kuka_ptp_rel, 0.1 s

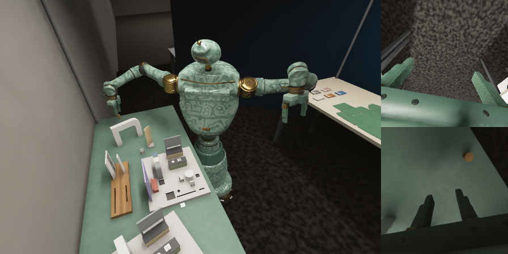R joints 88 130 -102 85 -106 86 16, 56 -718 117, 1 1 -100, -100 -2 -1, 41. L joints 67 96 -22 126 162 -149 129, 313 453 367, 20 16 -97, -60 80 0, 110. Torso joints 329. Base. Camera 1137 137 908, -76 -19 -62, -21 98 -5

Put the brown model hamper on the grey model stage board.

R: PTP_REL {A1 2.17, A2 -0.99, A3 -2.99, A4 -5.78, A5 1.47, A6 -0.94, A7 -3.97}
L: PTP_REL {A1 0.45, A2 0.09, A3 -0.73, A4 0.11, A5 -0.51, A6 0.51, A7 -0.44}
SET_torso({t1 1.1})
